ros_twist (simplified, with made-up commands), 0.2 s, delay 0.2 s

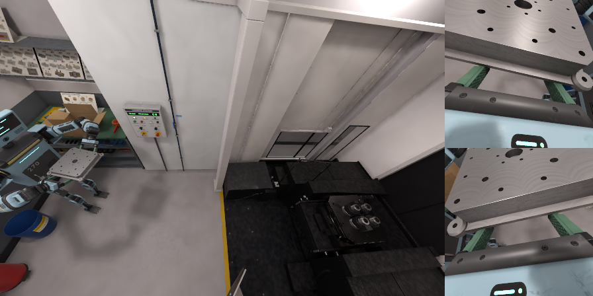R 574 -147 1300, 3 86 -51, 100 -4 -1, 110. L 573 99 1298, 4 -86 -51, -100 -4 -1, 110. Base. Camera 1756 -522 2476, -1 63 -78, 98 14 11

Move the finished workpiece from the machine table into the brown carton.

right_twist: {linear: {x: 0.000, y: 0.000, z: 0.000}, angular: {x: 0.00, y: 0.00, z: 0.00}}
right_gripper: {position: 0.110}
left_twist: {linear: {x: 0.000, y: 0.000, z: 0.000}, angular: {x: 0.00, y: 0.00, z: 0.00}}
left_gripper: {position: 0.110}
cmd_vel: {linear: {x: 0.000, y: 0.000}, angular: {z: 0.11}}
